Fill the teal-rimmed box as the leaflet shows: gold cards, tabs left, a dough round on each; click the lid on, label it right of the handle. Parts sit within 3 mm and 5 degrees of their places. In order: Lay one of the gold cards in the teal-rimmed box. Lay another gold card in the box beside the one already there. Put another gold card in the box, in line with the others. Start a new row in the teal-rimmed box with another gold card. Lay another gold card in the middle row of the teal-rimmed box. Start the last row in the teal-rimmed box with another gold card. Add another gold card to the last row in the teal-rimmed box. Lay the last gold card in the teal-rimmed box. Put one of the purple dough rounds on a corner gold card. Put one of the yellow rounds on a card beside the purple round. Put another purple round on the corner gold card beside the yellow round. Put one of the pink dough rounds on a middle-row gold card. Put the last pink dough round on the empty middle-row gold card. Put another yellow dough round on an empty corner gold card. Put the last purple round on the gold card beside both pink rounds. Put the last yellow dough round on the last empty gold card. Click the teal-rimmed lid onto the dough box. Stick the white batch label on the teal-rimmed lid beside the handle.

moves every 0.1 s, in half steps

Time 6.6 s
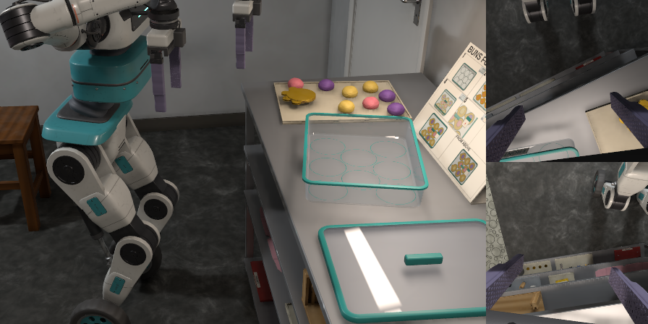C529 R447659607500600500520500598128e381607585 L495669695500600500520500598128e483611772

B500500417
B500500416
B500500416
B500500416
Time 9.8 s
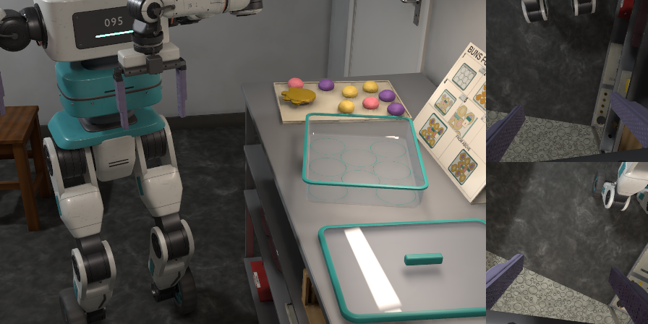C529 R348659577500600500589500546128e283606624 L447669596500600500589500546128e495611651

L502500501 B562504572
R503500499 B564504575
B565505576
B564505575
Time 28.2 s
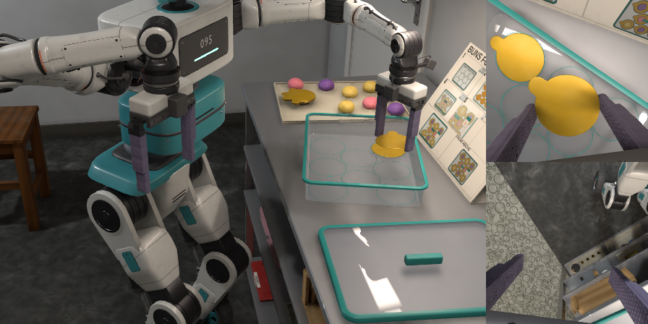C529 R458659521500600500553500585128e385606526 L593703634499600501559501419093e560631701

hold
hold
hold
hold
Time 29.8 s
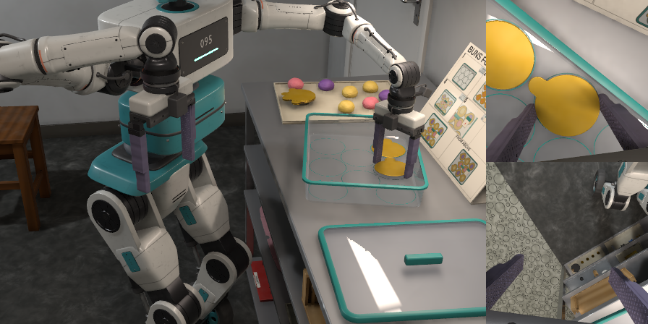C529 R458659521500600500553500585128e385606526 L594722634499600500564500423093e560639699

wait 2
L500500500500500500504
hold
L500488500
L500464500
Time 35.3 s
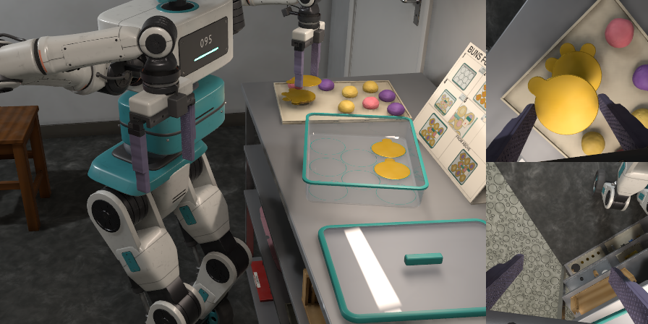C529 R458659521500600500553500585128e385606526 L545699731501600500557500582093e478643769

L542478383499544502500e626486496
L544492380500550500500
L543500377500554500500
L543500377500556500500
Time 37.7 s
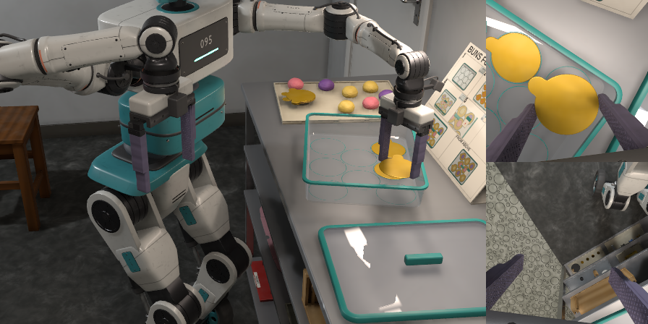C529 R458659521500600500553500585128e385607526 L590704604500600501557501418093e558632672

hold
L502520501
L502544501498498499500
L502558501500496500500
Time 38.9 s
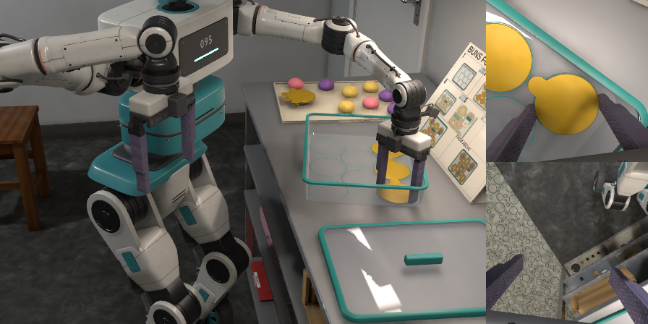C529 R458659521500600500553500585128e385607526 L591722604500600499561500421093e558642671

hold
hold
hold
L500500500500500500504
hold
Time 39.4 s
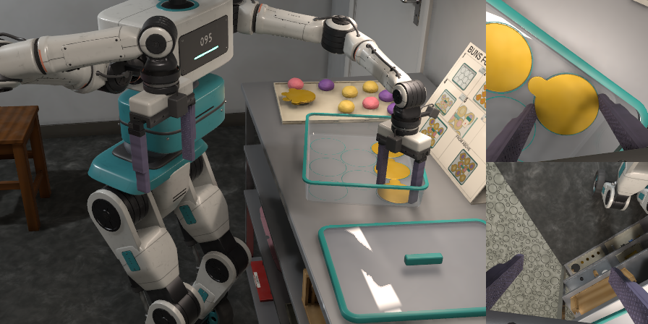C529 R458659521500600500553500585128e385606526 L591722604500600500561500421093e557641671

L500494500
L500476500
L499450502
L497418507
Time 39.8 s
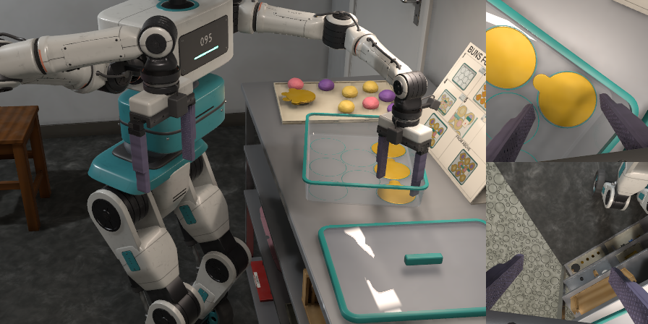C529 R458659521500600500553500585128e385606526 L591714605500600500561500421097e558638672

L493398517500502500500
L481412553e513448565
L466440590502504501500
L459470613501504503500
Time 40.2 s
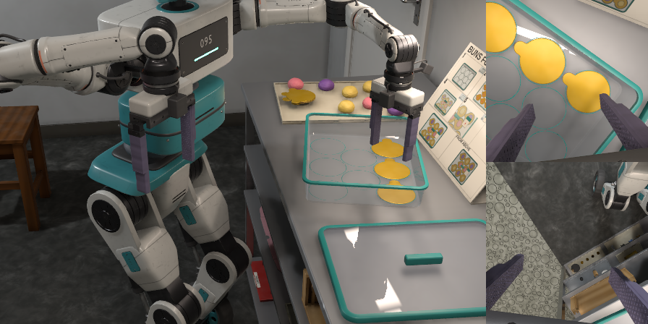C529 R458659521500600500553500585128e385606526 L585697619501600500559499419097e560629686

L457486619501506503500
L456498620501506503500
L456502620501506503500
L456504622501506503500e462500616
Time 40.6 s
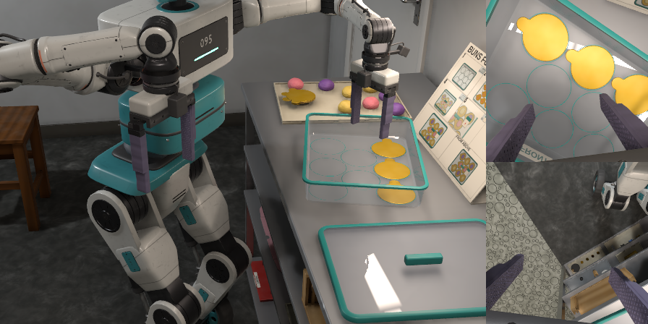C529 R458659521500600500553500585128e385606526 L576697645501600499555499417097e557629715

L456502622501506503500
L454502622501508503500
L456504622502508501500
L456504622504508501500
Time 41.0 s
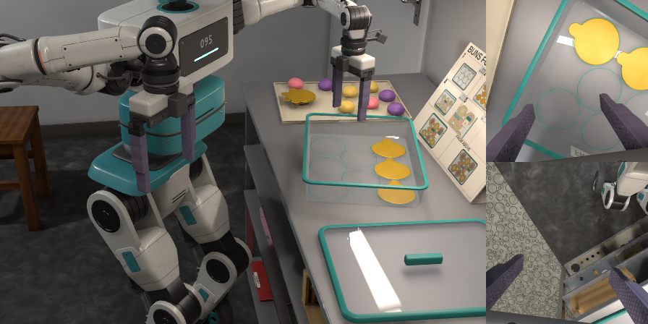C529 R458659521500600500553500585128e385607526 L567697672501600499551499414097e544631740

L456502620503508503500
L456502620501506503500
L456502622501506503500
L456502622502508501500
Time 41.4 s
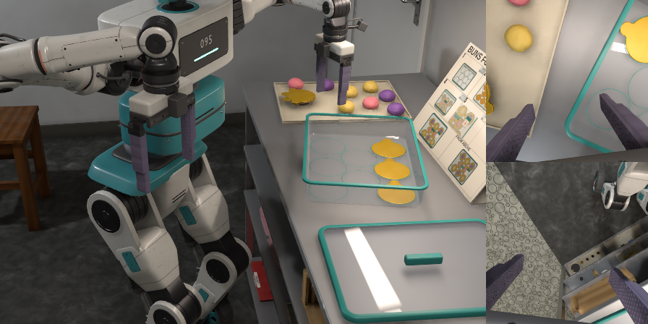C529 R458659521500600500553500585128e385607526 L557697698500600499546499411097e521636760

L456502620502508501500
L456504620502506501500e369522536
L458506621502504501500e373528521
L457514619502504501500e379524508
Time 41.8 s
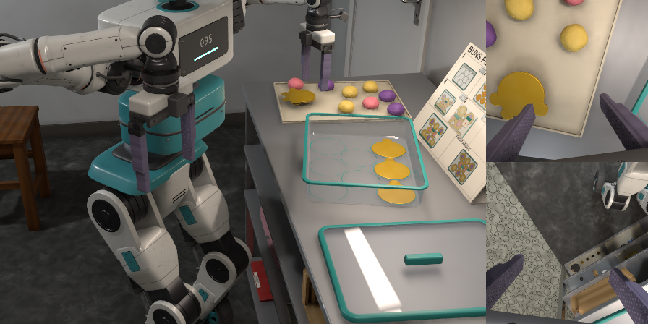C529 R458659521500600500553500585128e385606526 L548698724501600499542499409097e491641769

L460524611502504501500e390512499
L468538591504504501500e418506495
L477544564
L487542538502502501500
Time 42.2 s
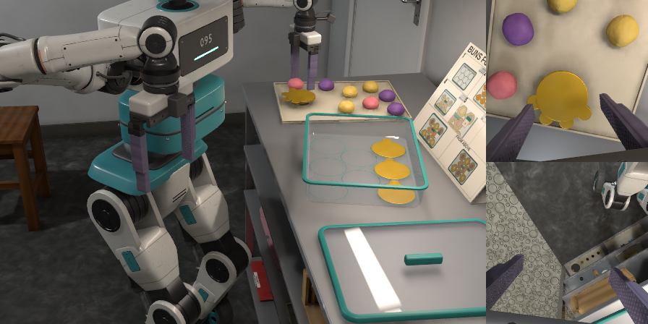C529 R458659521500600500553500585128e385606526 L541706742500600500540500408097e472643768

L495536517
L500520506
hold
hold
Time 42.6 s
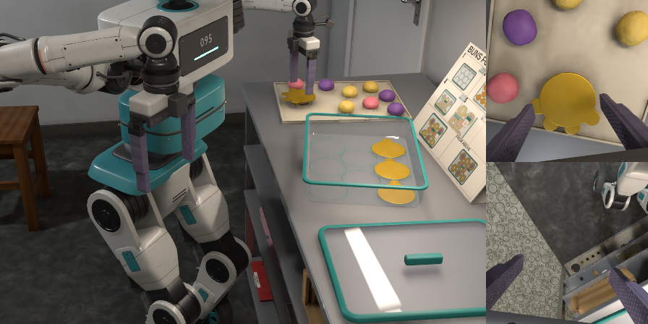C529 R458659521500600500553500585128e385606526 L541710743500600500539500408097e470643768

L501518498500510500506
L501534496502518501500e506506500
L501530496502512501500
L501518498500504500500
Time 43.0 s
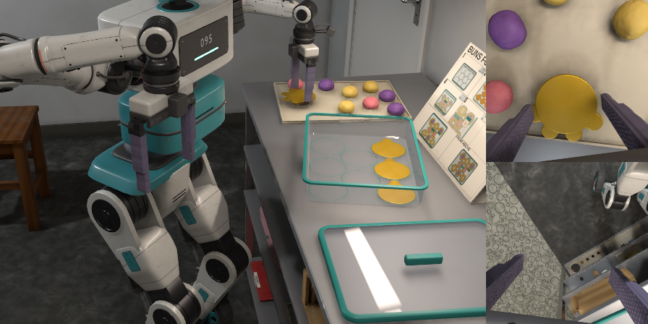C529 R458659521500600500553500585128e385606526 L541715742499600501531501405103e471644768

L500510500
L500506500
hold
hold
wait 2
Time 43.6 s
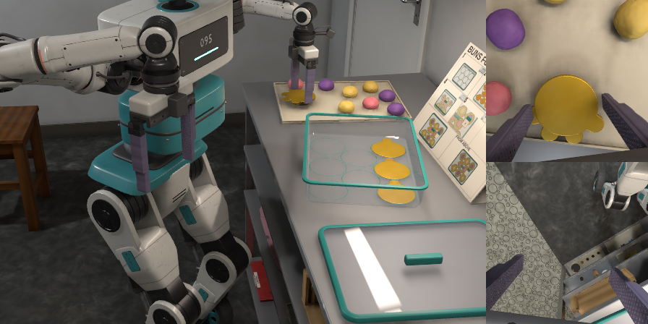C529 R458659521500600500553500585128e385606526 L541717742500600501531501405103e471644768

L500500500500500500488
hold
hold
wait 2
L500500500500500500497
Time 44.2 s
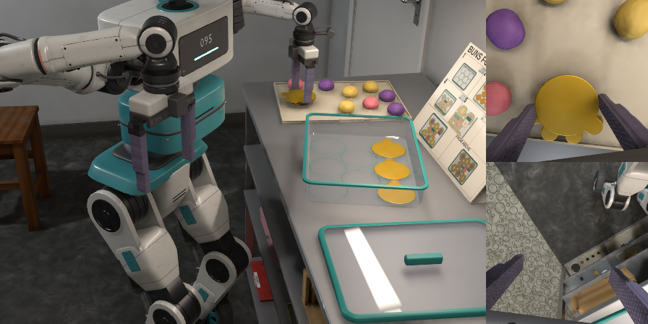C529 R458659521500600500553500585128e385606526 L541717742500600501531501405093e471644768

L500488500
L500464500500498500500
L503440486500482500500e506498502
L513424462500452500500e530502506
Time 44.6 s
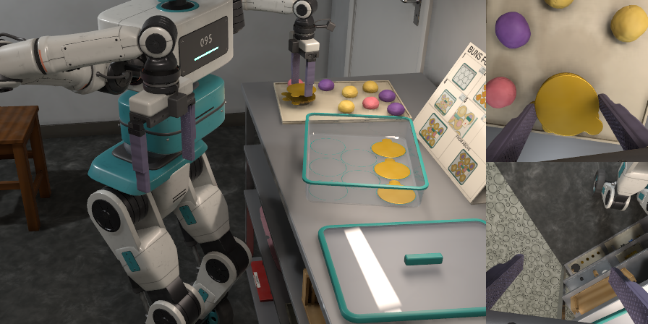C529 R458659521500600500553500585128e385606526 L541709741500600501537501407093e471643768

L524430441500430500500e557498508
L528452423500420500500e579492506
L531474418499414502500e587490502
L530490419499414502500e587488498
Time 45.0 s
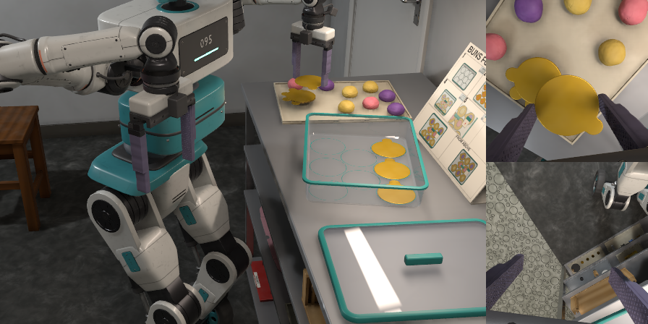C529 R458659521500600500553500585128e385606526 L546698728500600501577500436093e487642769

L530496424498414499500e581490491
L527498427498414499500
L526498429498414499500
L526502431499414502500
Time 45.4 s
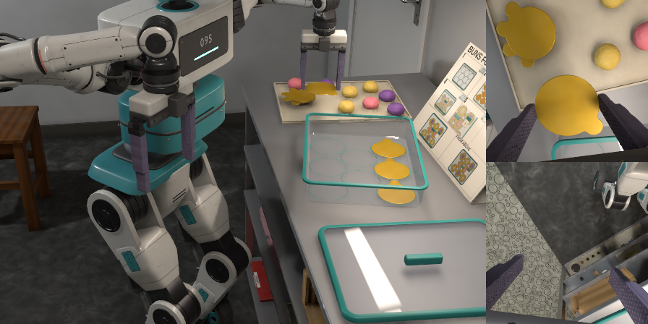C529 R458659521500600500553500585128e385606526 L553697710500600500600500504093e505638766

L525502432498414499500
L525500432498414499500
L525498432498414499500
L525498432500414500500
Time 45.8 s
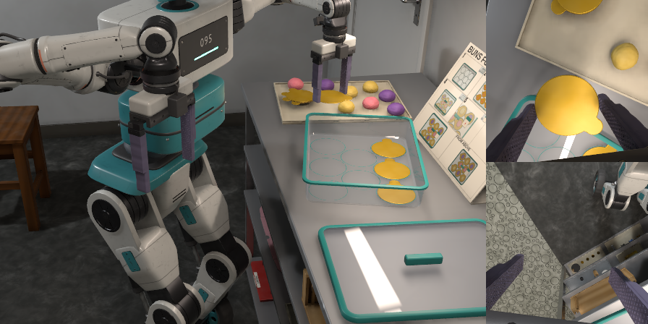C529 R458659521500600500553500585128e385606526 L559697695500600500577500564093e521635760

L526500431498414499500
L526500431498414499500
L527500427498414499500
L528502423498416499500e560484440
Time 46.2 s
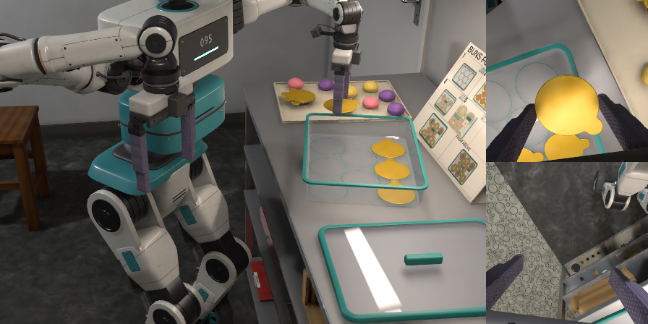C529 R458659521500600500553500585128e385606526 L564697681500600500530500595093e536633749

L531504418498416499500e562482432
L535504413498414499500e560486425
L532512414498422499500e553490420
L529518421498438499500
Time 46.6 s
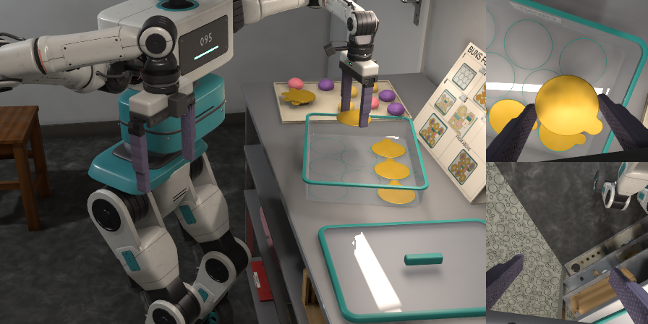C529 R458659521500600500553500585128e385606526 L571699660500600500460500592093e550629732

L524522441498458499500
L514526465498478499500
L507522483498492499500
L502510494
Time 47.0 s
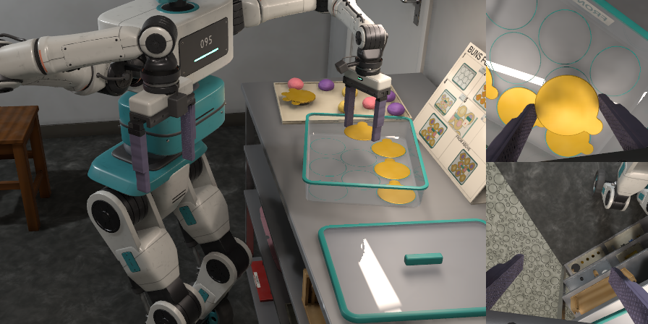C529 R458659521500600500553500585128e385607526 L575704651500600500442500582093e554630723

hold
hold
L500520500500496500500
L498542499500494500500
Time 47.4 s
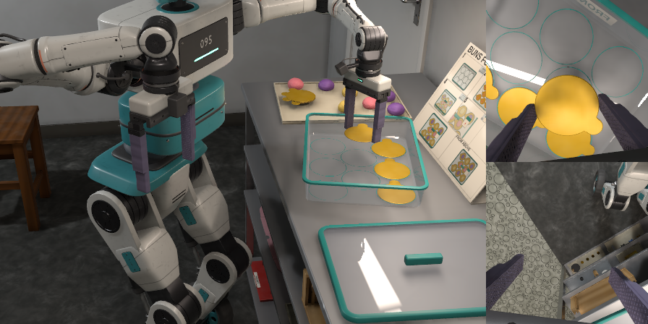C529 R458659521500600500553500585128e385607526 L575706651500600499441501581093e554631723

L497556501500494500500
L499558502501492498500
L500550500501492498500
L498536499498494499500
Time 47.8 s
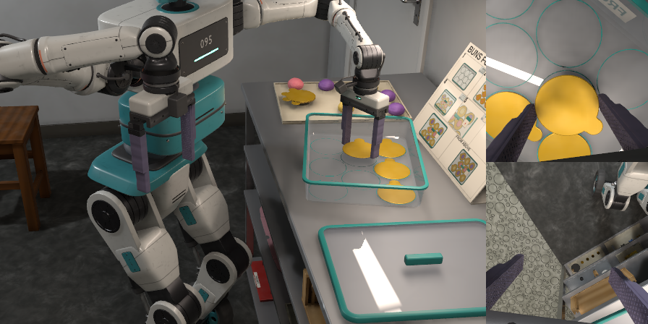C529 R458659521500600500553500585128e385607526 L575718651501600500437500577093e555635722

L498524499498496499500
L498516499
L500510500
hold
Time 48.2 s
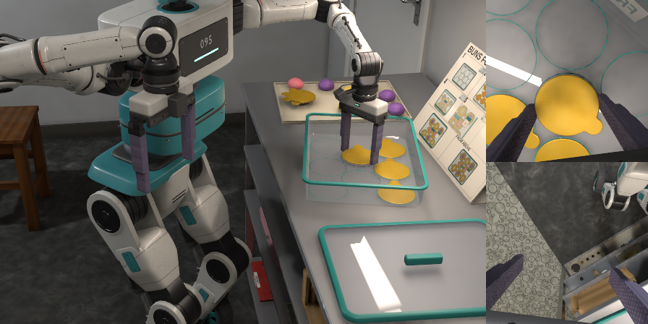C529 R458659521500600500553500585128e385607526 L574722651501600499435501576093e555637722

L500502500
hold
L500500500
hold
L500500500500500500504
hold
L500496500
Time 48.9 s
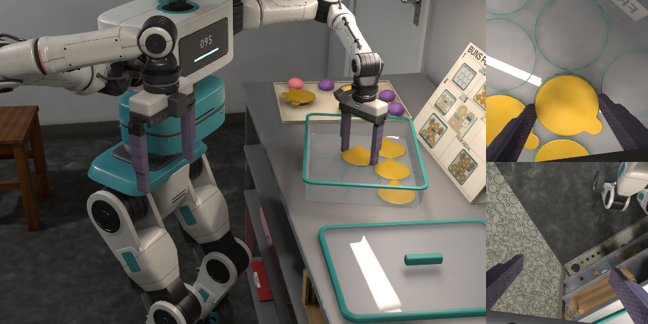C529 R458659521500600500553500585128e385607526 L574722651501600499435501576097e555637722

L500478500
L500454500
L499424504e495468507
L495404513502498501500e491458516
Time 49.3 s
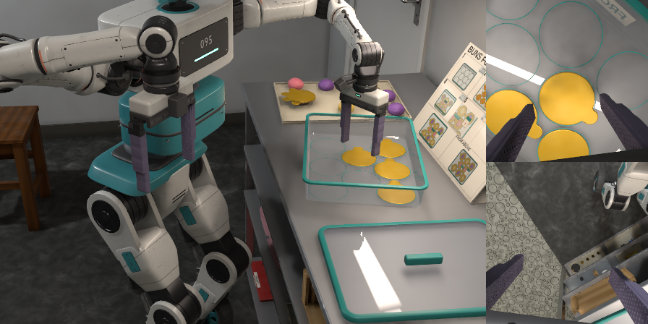C529 R458659521500600500553500585128e385607526 L574712651501600499435501576097e554633723

L484412545502492501500
L471434579499488502500
L461464603499486502500
L459484613502484501500
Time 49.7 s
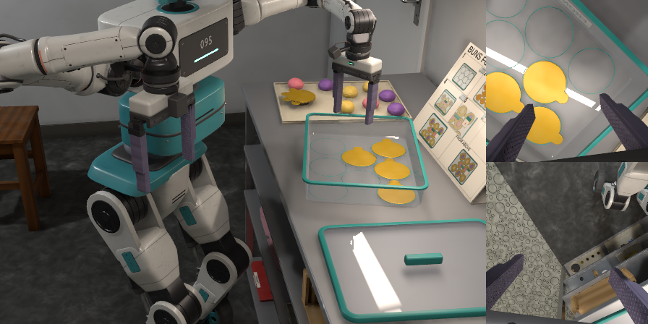C529 R458659521500600500553500585128e385607526 L569697666501600499430502571097e545630739

L459496615502482501500
L459500615501482503500
L458502617501480503500
L456502616504480501500
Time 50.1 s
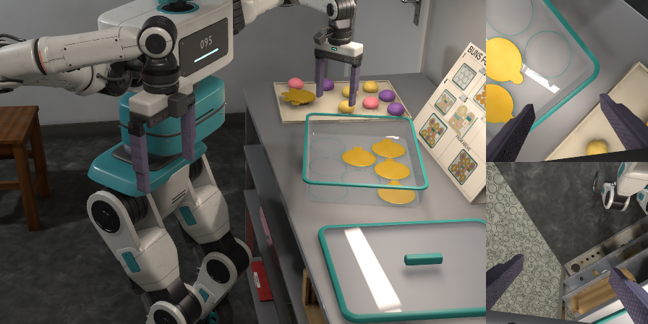C529 R458659521500600500553500585128e385607526 L560696691501600499420501561097e524636758

L456502616504480501500
L458502617501480503500
L458504617501480503500
L459508615502482501500e377522518
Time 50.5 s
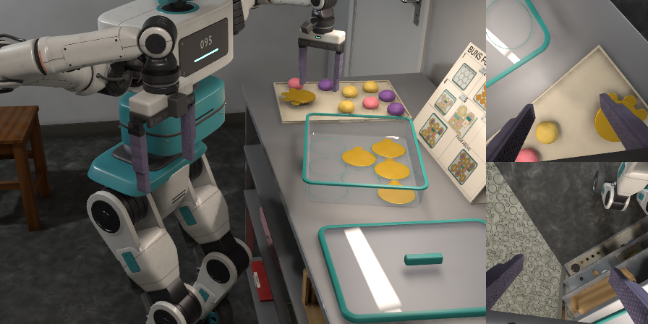C529 R458659521500600500553500585128e385607526 L550697717500600499412501548097e496641768

L458516610502484501500e386504506
L462526601502486501500e397488500
L471536583504490501500
L479544558502492501500
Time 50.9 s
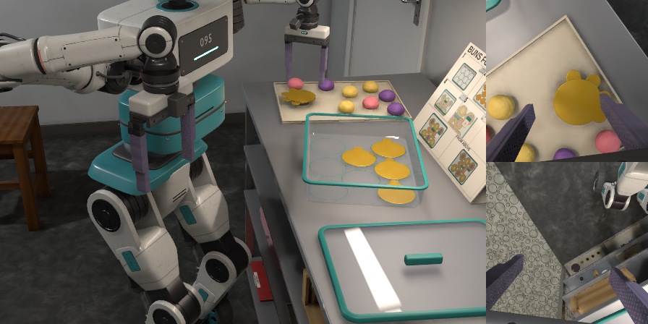C529 R458659521500600500553500585128e385606526 L542702738500600499408500539097e474641769

L489544532
L495534513
L499518504
hold
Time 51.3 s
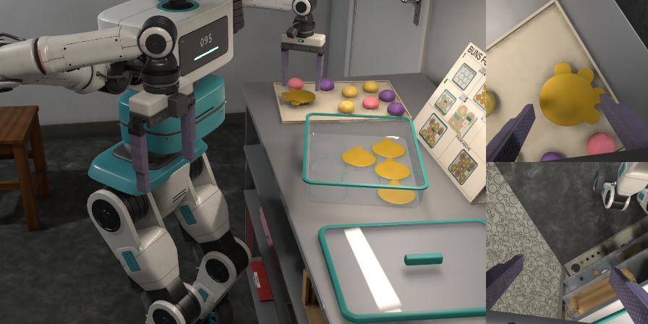C529 R458659521500600500553500585128e385606526 L541710742500600500407500537097e470641768

hold
L500500500
L500502500502500501506
L500508500
L500514500500502500500
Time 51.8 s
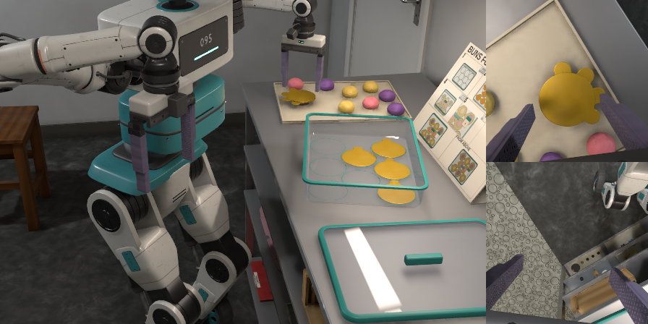C529 R458659521500600500553500585128e385606526 L541710743500600501407499537101e471641768

L499522502500502500500
L499528502500502500500e503508499
L502524501e507510499
L503516499500502500500
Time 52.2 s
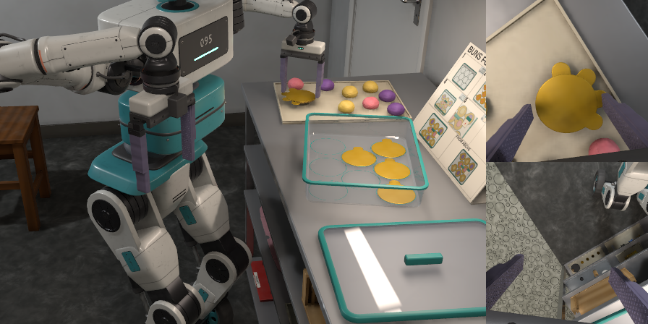C529 R458659521500600500553500585128e385606526 L541716743499600500408499539103e471642768

L500508500
L497504501
hold
L500502500
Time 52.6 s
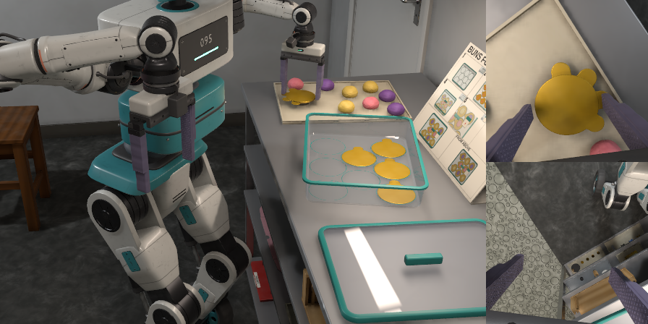C529 R458659521500600500553500585128e385606526 L541717743499600501408499539103e471642768

hold
hold
hold
L500500500500500500488
hold
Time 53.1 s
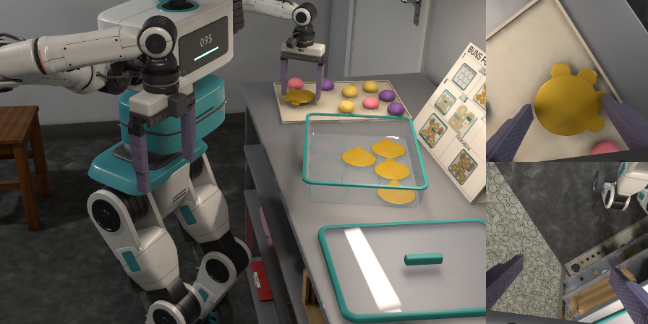C529 R458659521500600500553500585128e385606526 L541717743499600501408499539103e471642768

hold
hold
L500496500500500500496
L500476500
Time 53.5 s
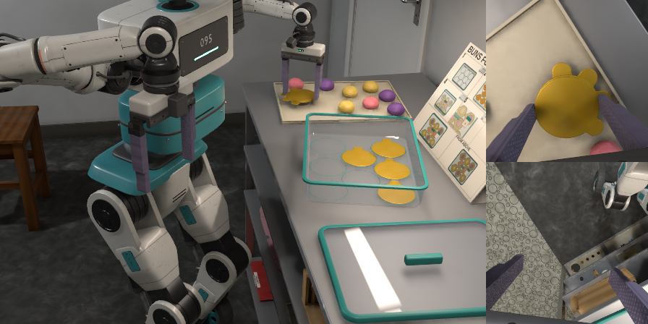C529 R458659521500600500553500585128e385606526 L541717743499600501408499539093e471642768

L501454496
L506432474500504500500e514496503
L514420449500508500500e543498504
L522436418500510500500e571496507
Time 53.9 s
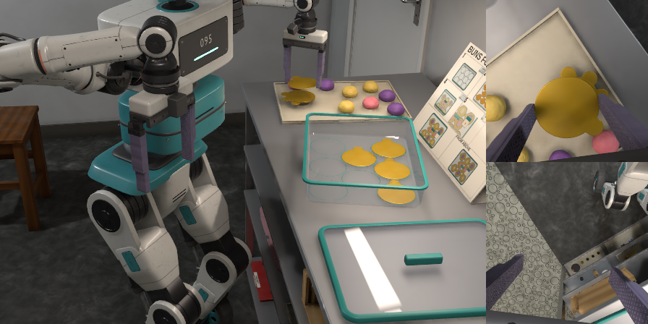C529 R458659521500600500553500585128e385606526 L542705739500600501409500541093e475641769

L527462394499512502500e603490502
L530484383499516502500e621486494
L531496379498516499500e625484483
L531500379498516499500e627484473
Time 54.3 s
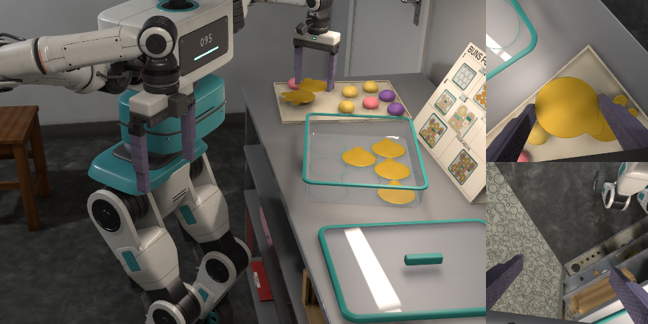C529 R458659521500600500553500585128e385606526 L549698713499600502414499551093e500638768

L531500379498518499500e631482457
L531500379497518501500
L531500379497518501500
L531500379498520499500
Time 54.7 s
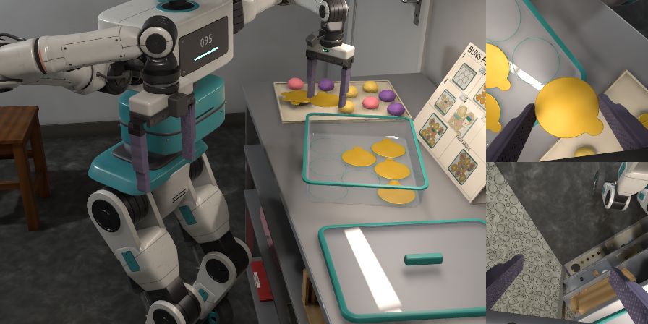C529 R458659521500600500553500585128e385606526 L555698686499600502422498562093e529634755

L531500379498520499500
L533500380498518499500
L533502380496518499500e575488398
L533502380497516497500e564486394
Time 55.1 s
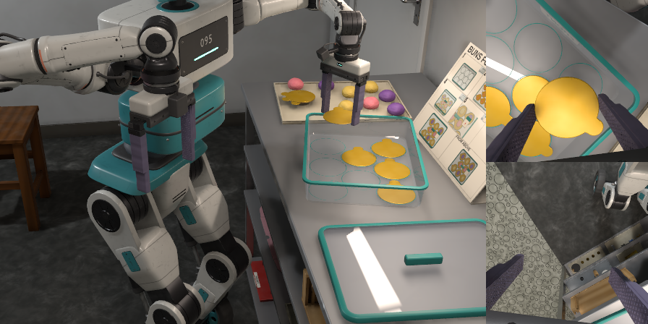C529 R458659521500600500553500585128e385606526 L562698659498600502432498573093e549631732

L533500380499516497500e554486386
L531506383498514499500
L532510388498512499500
L527516405496510499500
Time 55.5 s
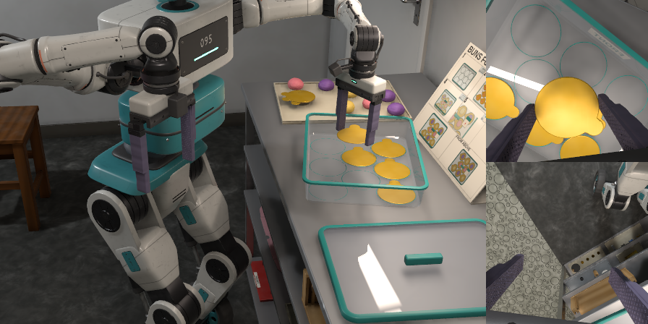C529 R458659521500600500553500585128e385606526 L568699634498600502440497580093e559630707

L523520425497506497500
L517526453499504497500
L510526476
L506516491
